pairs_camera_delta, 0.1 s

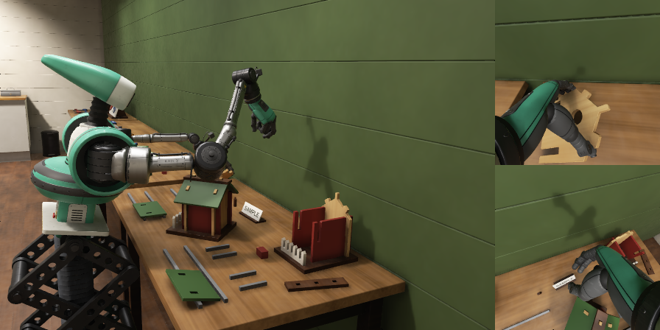R 47 -121 1521, -21 69 69, 90 42 -14, 28, tips 15 25 124, 24 68 125, 6 68 125, -10 40 66, -21 39 60. L -118 45 2023, 29 94 -18, -66 6 -75, 96, tips 16 23 117, 21 -111 121, 4 -114 123, -13 -118 114, -28 -104 102. Base. Camera 576, 2 -97 -23

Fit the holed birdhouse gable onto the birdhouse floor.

R: position x=+0 y=+0 z=+0 grip=+1 index index_x=+0 index_y=+0 index_z=+0 middle middle_x=+0 middle_y=+1 middle_z=+0 ring ring_x=+0 ring_y=+0 ring_z=+0 little little_x=+0 little_y=+0 little_z=+0 | L: position x=-7 y=-17 z=+7 rotation rx=-7.6 ry=+1.0 rz=-5.1 thumb thumb_x=-3 thumb_y=-10 thumb_z=+3 index index_x=+0 index_y=+11 index_z=+3 middle middle_x=+0 middle_y=+16 middle_z=+3 ring ring_x=+0 ring_y=-1 ring_z=-1 little little_x=+0 little_y=+0 little_z=+0 | base forward=+0 left=+0 turn_left=+0.0
